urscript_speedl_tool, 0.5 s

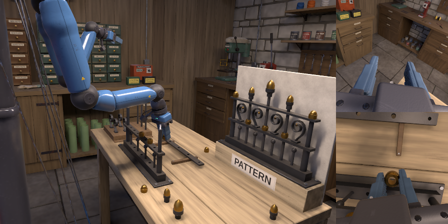R 0 423 1166, 21 96 19, 68 0 -73, 26. L -323 -5 1695, 45 29 84, 88 0 -47, 50. Base. Camera 573, 1 25 97, 100 -3 0

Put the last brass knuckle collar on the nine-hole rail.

speedl(in_tool([0.000, 0.000, 0.000, 0.00, 0.00, 0.00]), a=5) # right
rq_move(255) # right
speedl(in_tool([0.000, 0.000, 0.000, 0.00, 0.00, 0.00]), a=5) # left
rq_move(120) # left
set_base([-0.069, 0.050, 0.004])
